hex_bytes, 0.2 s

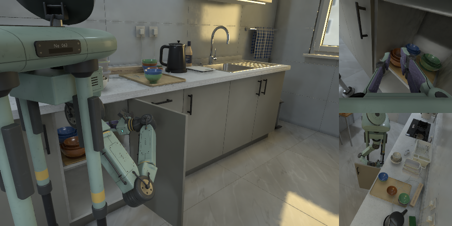R -330 484 1094, -96 22 20, 15 -23 96, 25. Base. Camera 1150, 1 34 94, 100 -2 0

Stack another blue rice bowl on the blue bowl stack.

8D58635D06B97AD826C9C800800800
